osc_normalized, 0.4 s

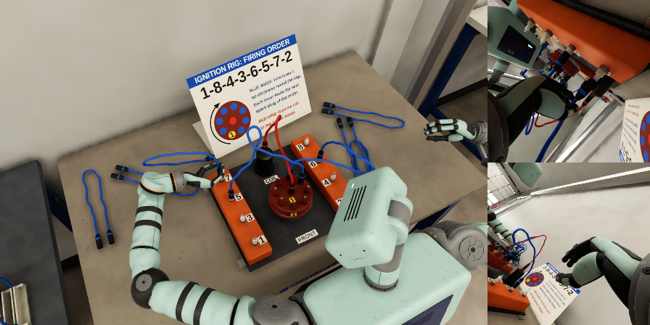R 361 -402 236, 51 71 -48, 24 42 87, 22, tips 12 22 104, 20 57 105, 5 57 105. L 601 161 142, 50 -87 -4, 86 49 13, 0, tips 14 -35 103, 19 -49 105, 5 -47 105. Base. Camera 5 333 1052, 52 -23 -83, -44 -90 -3

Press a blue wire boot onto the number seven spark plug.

[-0.002, -0.001, 0.000, 0.000, 0.000, 0.000, 0.45, 0.000, 0.000, 0.000, 0.000, 0.000, 0.000, 0.000, 0.000, 0.000, -0.013, -0.012, -0.054, 0.027, -0.023, 0.001, 1.00, 0.000, 0.000, 0.000, 0.000, 0.000, 0.000, 0.000, 0.000, 0.000, 0.000, 0.000, 0.000]
